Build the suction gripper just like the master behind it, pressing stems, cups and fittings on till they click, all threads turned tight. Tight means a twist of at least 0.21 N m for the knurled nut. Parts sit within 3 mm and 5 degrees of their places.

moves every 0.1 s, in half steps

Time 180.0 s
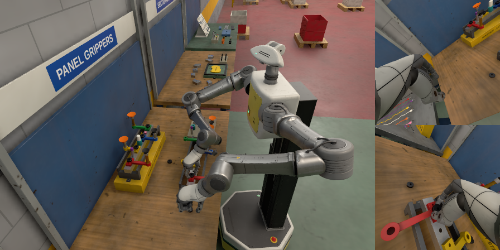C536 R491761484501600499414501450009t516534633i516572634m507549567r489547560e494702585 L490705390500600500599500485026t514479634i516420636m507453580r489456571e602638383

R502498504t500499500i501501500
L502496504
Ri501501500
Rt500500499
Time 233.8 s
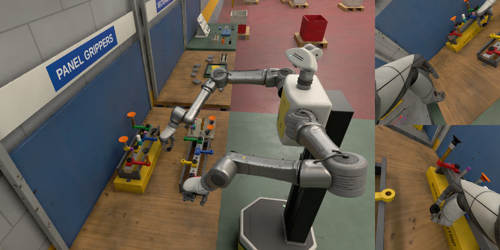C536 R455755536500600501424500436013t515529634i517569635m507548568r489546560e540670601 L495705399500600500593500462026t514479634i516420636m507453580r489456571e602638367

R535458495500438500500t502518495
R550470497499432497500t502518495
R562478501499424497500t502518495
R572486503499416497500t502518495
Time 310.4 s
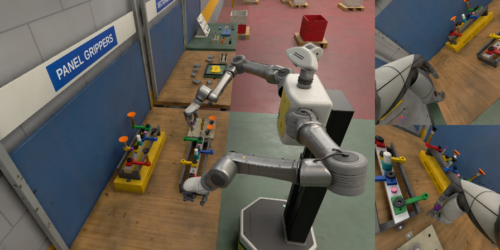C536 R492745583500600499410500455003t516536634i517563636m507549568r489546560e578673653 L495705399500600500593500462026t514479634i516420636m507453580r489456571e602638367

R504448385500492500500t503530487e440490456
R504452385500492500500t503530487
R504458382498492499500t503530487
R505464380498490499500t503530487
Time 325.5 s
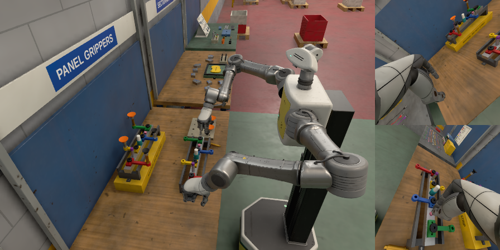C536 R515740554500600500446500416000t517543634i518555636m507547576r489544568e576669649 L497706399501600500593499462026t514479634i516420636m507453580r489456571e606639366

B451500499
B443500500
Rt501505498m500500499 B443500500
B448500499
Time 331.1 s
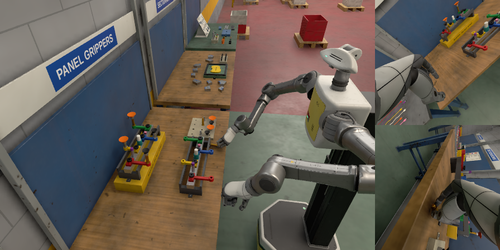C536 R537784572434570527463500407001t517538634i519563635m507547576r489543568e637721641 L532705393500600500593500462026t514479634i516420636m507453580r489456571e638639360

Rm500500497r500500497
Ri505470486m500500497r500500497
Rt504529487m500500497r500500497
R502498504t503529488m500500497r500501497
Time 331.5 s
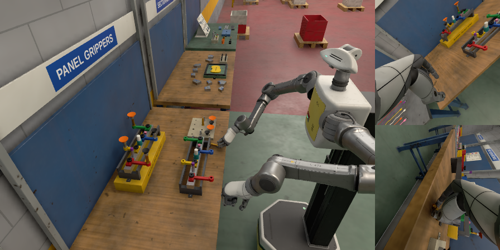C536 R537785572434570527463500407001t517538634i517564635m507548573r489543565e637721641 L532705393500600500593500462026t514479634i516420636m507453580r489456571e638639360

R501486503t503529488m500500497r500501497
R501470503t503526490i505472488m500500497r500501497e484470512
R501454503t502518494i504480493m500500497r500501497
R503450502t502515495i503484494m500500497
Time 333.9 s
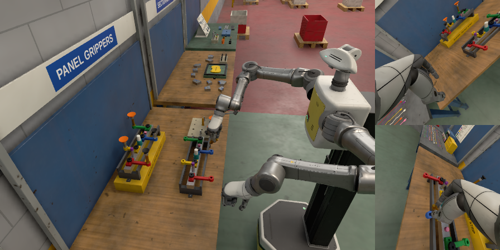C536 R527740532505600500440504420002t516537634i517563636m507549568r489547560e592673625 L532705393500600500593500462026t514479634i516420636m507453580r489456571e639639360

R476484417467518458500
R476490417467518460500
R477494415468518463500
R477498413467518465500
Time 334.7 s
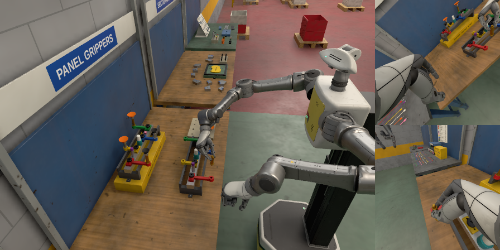C536 R518739492546576454425505434002t516537634i517563636m507549568r489547560e579688594 L531705393500600500593500462026t514479634i516420636m507453580r489456571e639639360

R486514425489506491500t506531486e486526416
R490518446e492518431
R495518465e495514449
R499512486e498508471
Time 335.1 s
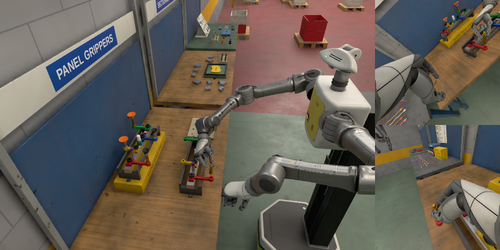C536 R516743481548573451425506435002t516538634i517563636m507549568r489547560e577692580 L532705393500600500593500462026t514479634i516420636m507453580r489456571e639639360

R501504498t506530487
hold
hold
hold
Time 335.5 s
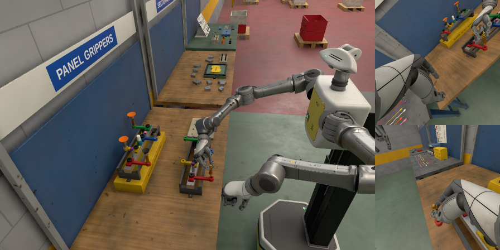C536 R515743481547574451424505435002t516537634i517563636m507549568r489547560e577692579 L532705393500600500593500462026t514479634i516420636m507453580r489456571e639638360

hold
hold
R503496502
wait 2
R508504498496500502500
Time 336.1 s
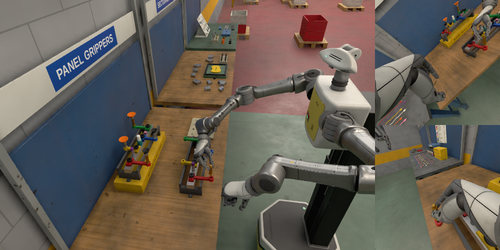C536 R515743481547574451424505435002t516537634i517563636m507549568r489547560e577692579 L532705393500600500593500462026t514479634i516420636m507453580r489456571e639638360

R510510494493500505500
R509508496
hold
hold
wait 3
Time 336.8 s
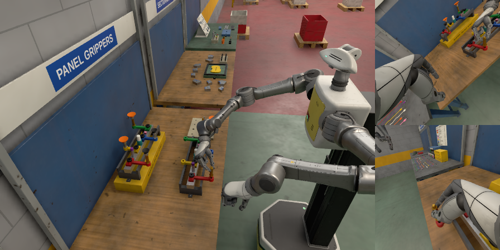C536 R516745480546573449424502435002t516537634i517563636m507549568r489547560e578695580 L532705393500600500593500462026t514479634i516420636m507453580r489456571e639638360

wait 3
R503500502
R502504504
R502506504498500499500
R503508502
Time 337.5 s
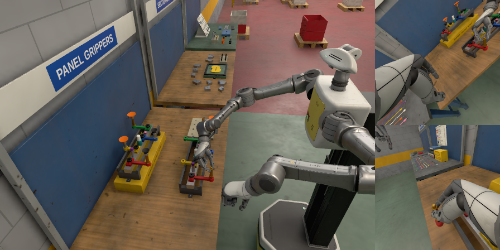C536 R516746480546572449424502435002t516537634i517563636m507549568r489547560e578695580 L532705393500600500593500462026t514479634i516420636m507453580r489456571e639638360

R504508500
R503510502
R502508504
R503508502
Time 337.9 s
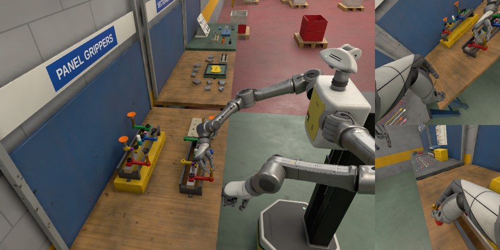C536 R516749480546572449424502435002t516537634i517563636m507549568r489547560e579697579 L532705393500600500593500462026t514479634i516420636m507453580r489456571e639638360

R503508502
R503506502
hold
hold
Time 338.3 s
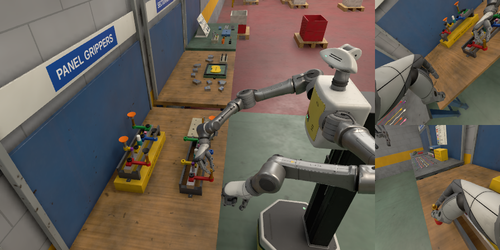C536 R516750480546572449424502435002t516537634i517563636m507549568r489547560e579698578 L532705393500600500593500462026t514479634i516420636m507453580r489456571e639638360

R504502500t504522492i504480492
Rt501507498i501494498
Rt500499500i499500500
Ri499500500
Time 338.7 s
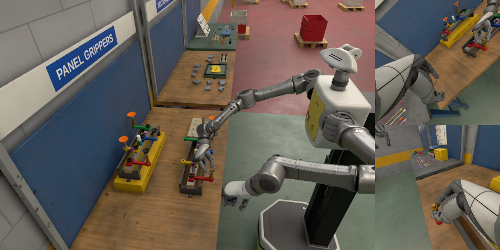C536 R516750480546572448424502435004t516536634i517564636m507549568r489547560e579698578 L532705393500600500593500462026t514479634i516420636m507453580r489456571e639638360

Rt500499500i499500500
Ri500501500
Rt500498499i500503499
Rt499494500i499507499m500500502r500498504
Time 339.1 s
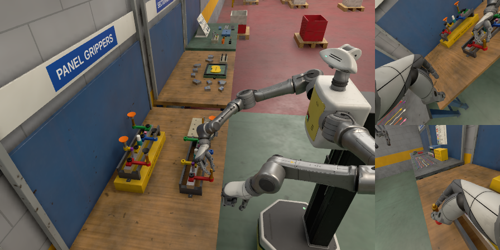C536 R516750480546572449424502435007t516534634i517566635m507549568r489547560e579698578 L532705393500600500593500462026t514479634i516420636m507453580r489456571e639638360

Rt499493500m500499508r500499505
Rt499496500m500499505r500499506
Rt500499500i500501500m499497505r500499506
Rt500501500m499498504r500499505
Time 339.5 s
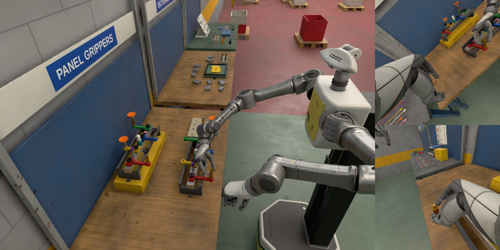C536 R516750480546572449424502435014t515529634i516572635m507546574r489545568e579698578 L532705393500600500593500462026t514479634i516420636m507453580r489456571e639638360

Rr500498504
Rt500501500
Rm500501502
R503492502r500500501
R503474502m500501502
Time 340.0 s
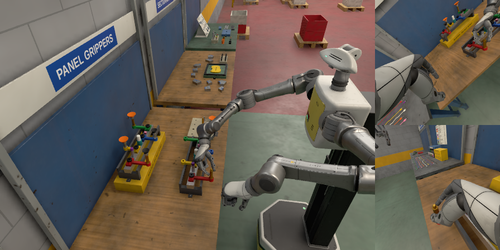C536 R516750480546572449424502435013t515530634i516572635m507546578r489543571e579698578 L532705393500600500593500462026t514479634i516420636m507453580r489456571e639638360

R503456502501500503500m500501502
R504450500508500509500e487456511
R504454500515500513500e485444510
R505468499520500518500e487444506
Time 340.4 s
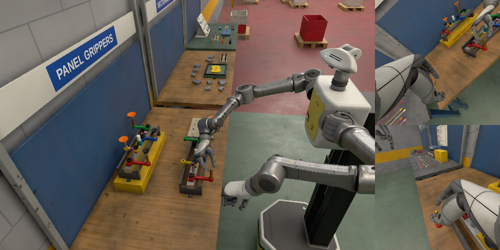C536 R516742480542578453424501435013t515530634i516572635m507547580r489543571e577690582 L532705393500600500593500462026t514479634i516420636m507453580r489456571e639639360

R508482498522500522500
R508490498523500520500
R507490500520500518500
R507492500518500517500
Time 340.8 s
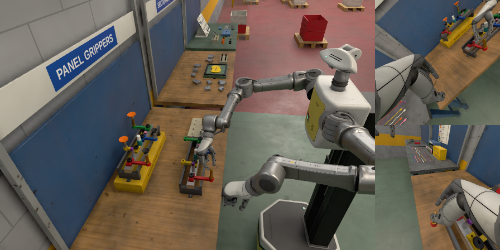C536 R516740480530589466424501435013t515530634i516572635m507547580r489543571e575680583 L532705393500600500593500462026t514479634i516420636m507453580r489456571e639639360

R507494500518500517500
R508494498518500517500
R508498498518500517500
R508498498518500517500
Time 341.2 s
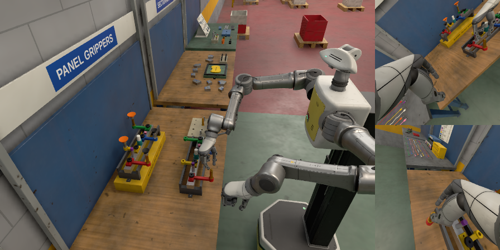C536 R517739479518596478424500435013t515530634i516572635m507547580r489543571e574674582 L532705393500600500593500462026t514479634i516420636m507453580r489456571e639639360

R507500500518500517500
R507502500520500518500
R506502497520500518500e497486477
R506506497518500517500
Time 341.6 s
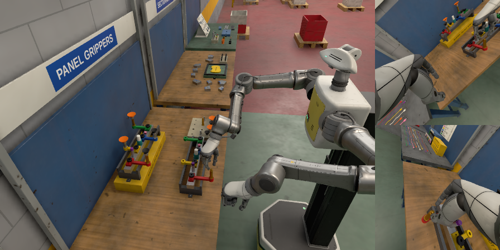C536 R517740479506599491424499435013t515530634i516572635m507547580r489543571e573672579 L532705393500600500593500462026t514479634i516420636m507453580r489456571e639639360

R505508499517500514500
R504506500511500509500
hold
hold
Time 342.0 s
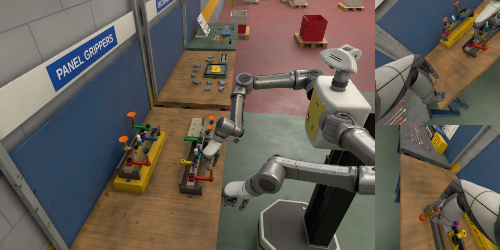C536 R517741479499600499424499435013t515530634i516572635m507547580r489543571e573671576 L532705393500600500593500462026t514479634i516420636m507453580r489456571e639639360

hold
hold
R505512503
R505524503498498499500t500501500
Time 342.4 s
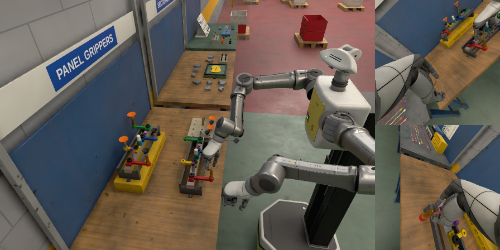C536 R517742479499600499424499435013t515530634i516572635m507547580r489543571e573672576 L532705393500600500593500462026t514479634i516420636m507453580r489456571e639639360

R503520502t501504500i500496500
hold
Rt500504500i500496500
R503498502t500503500i500496500
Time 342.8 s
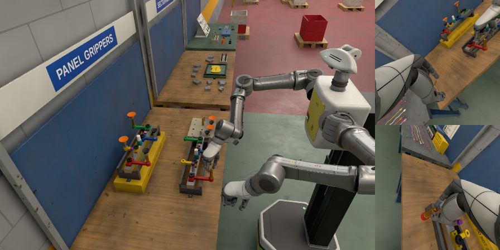C536 R517745479500600499425499434007t516534634i517568635m507547580r489543571e573674576 L532705393500600500593500462026t514479634i516420636m507453580r489456571e639639360

Rt500503500i500496500
Rt500503500i500495500
Rt501503500i501495500
Rt501503500i501495500
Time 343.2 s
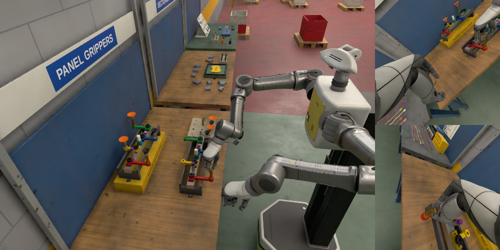C536 R517745479500600499425499434001t516537634i517563636m507547580r489543571e573674576 L532705393500600500593500462026t514479634i516420636m507453580r489456571e639639360

Rt501503500i501495500
Rt500505499i501493498
Rt501506498i501493497m500500499r500500498
R503500502t501509498i501491497m500500498
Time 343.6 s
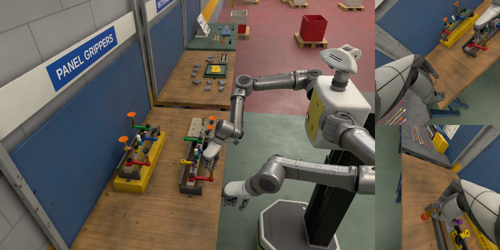C536 R517745479499600499425499434000t516538634i518561635m507547580r489543571e573674576 L532705393500600500593500462026t514479634i516420636m507453580r489456571e639639360

R503508502t501510497i501491497m500500497r500500497
R503518502t501511497i502489497m500500497
R503526502t501511496i502488496r500501498
R502532504t500507498i501492498
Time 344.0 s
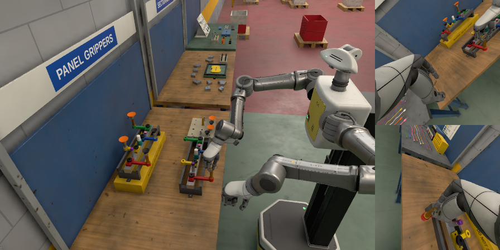C536 R517746479499600498425498434000t517539634i518560636m507547576r489544568e573675576 L532705393500600500593500462026t514479634i516420636m507453580r489456571e639639360

R502536504
R505536503
R505526503
R505516503t500505499i501494498
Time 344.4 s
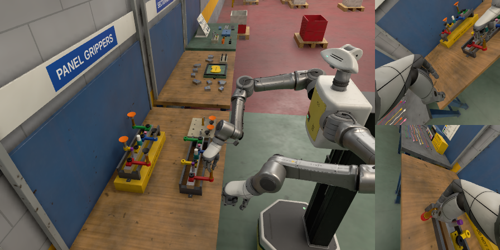C536 R517746479499600498425498434000t517539634i517561636m507547576r489544567e574676576 L532705393500600500593500462026t514479634i516420636m507453580r489456571e638639360

R505506503t500502500i500498500
R505500503t500500499i500501500
R507500504t500499500
R507500504i500501500
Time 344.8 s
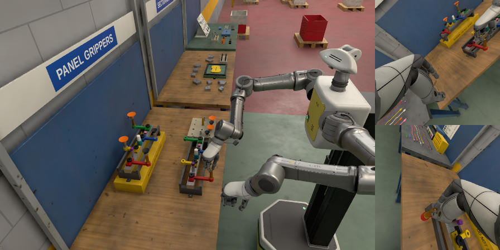C536 R517746479499600499425499434001t516537634i517561636m507547576r489544567e573675576 L531705393500600500593500462026t514479634i516420636m507453580r489456571e639639360

Rt500499500i500501500e498494492
Rt500497500i500503500
Rt499493500i499509499m500500501r500500501
Rt499493500i499511499m500500502r500499502
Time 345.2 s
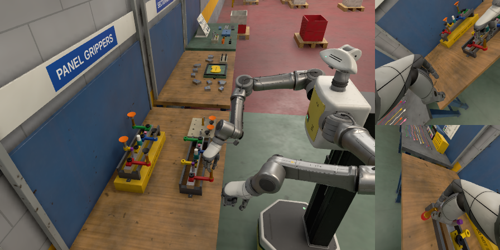C536 R517746479499600499425499434005t516534634i517565636m507547576r489544568e573674576 L532705393500600500593500462026t514479634i516420636m507453580r489456571e639639360

Rt499496500i498511499m500500502r500499503
R502494501t500499500i500502500m500500502
R502478504t500499500i500500501m500500502r500500502
R503460506
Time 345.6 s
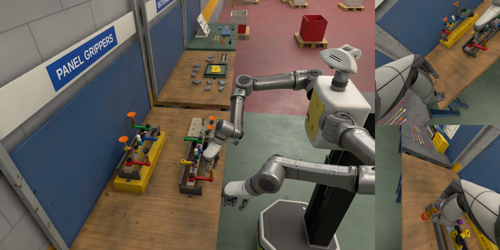C536 R517745480500600499425499434013t515530634i516573635m507547579r489543571e573673576 L532705393500600500593500462026t514479634i516420636m507453580r489456571e639639360

R508456523i500499500
R513460545
R520470577
R525480600e516476588
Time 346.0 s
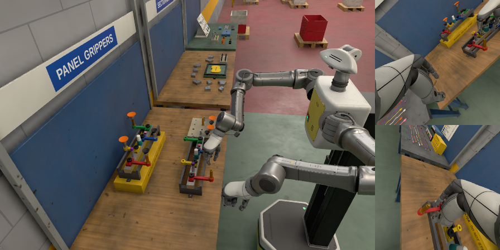C536 R519737488499600499425498434014t515530634i516572635m507547580r489544571e575668586 L532705393500600500593500462026t514479634i516420636m507453580r489456571e639639360

R528490615501498498500
R529496618
R530502619503498499500
R529506618e545488591
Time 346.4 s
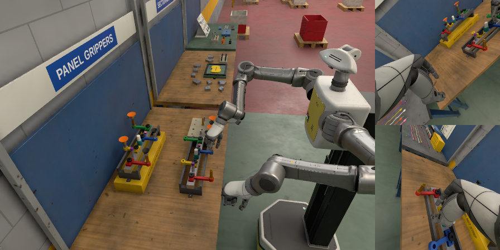C536 R525736512499600499425499434014t515529634i516572635m507547580r489544571e582665608 L532705393500600500593500462026t514479634i516420636m507453580r489456571e639639360

R530508616e549486586
R528508611501498498500e550484577 Le493496500
R526510598
R521508584
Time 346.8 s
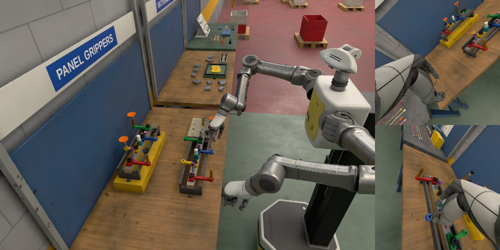C536 R530737534499600500426499433014t515529634i516572635m507547580r489544571e593662626 L532705393500600500593500462026t514479634i516420636m507453580r489456571e639639360

R516510565
R512504546501500498500
R508502526
hold
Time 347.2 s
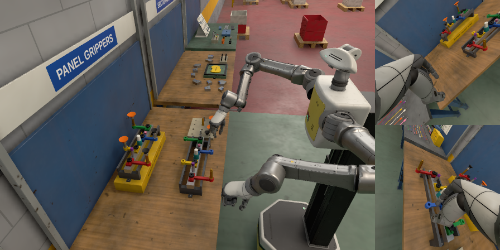C536 R532739545500600500426500433014t515529634i516572635m507547580r489544571e598662632 L532705393500600500593500462026t514479634i516420636m507453580r489456571e639639360

hold
hold
B503501500
B511504500
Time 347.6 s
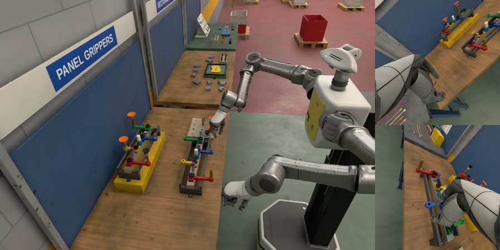C536 R532739544500600500426500433014t515529634i516572635m507547580r489544571e598662632 L531705393500600500593500462026t514479634i516420636m507453580r489456571e638639360

B522509500
B533513500
B543517500
B548518500
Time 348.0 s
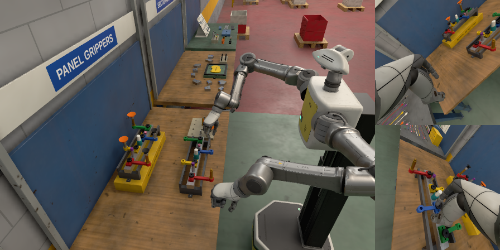C536 R519739542500600500426500433014t515529634i516572635m507547580r489544571e585662629 L518705390500600500593500462026t514479634i516420636m507453580r489456571e624639358

B549519499
B547518499
B541516500
B533513500
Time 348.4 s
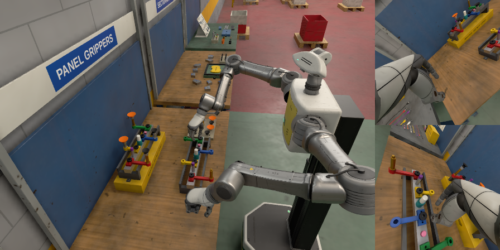C536 R497739538500600500426500433014t515529634i516572635m507547580r489544571e565661626 L497706387500600500593500462026t514479634i516420636m507453580r489456571e605639354

B522509500
B511504500
hold
hold
